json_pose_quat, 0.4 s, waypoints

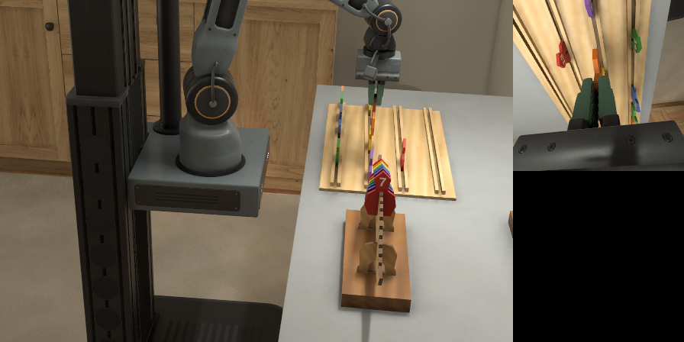R 420 86 181, 0 1 -100, -100 3 0, 6. Base. Camera 299 -1675 888, -7 89 -46, 100 9 2
{"arm": {"position": [0.420, 0.086, 0.181], "rotation": [0.003, -0.698, 0.716, 0.001], "gripper": 0.006}, "base": [0.000, 0.000, 0.000]}

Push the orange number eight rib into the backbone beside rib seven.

{"arm": {"position": [0.415, 0.032, 0.222], "rotation": [0.003, -0.771, 0.637, 0.004], "gripper": 0.000}}
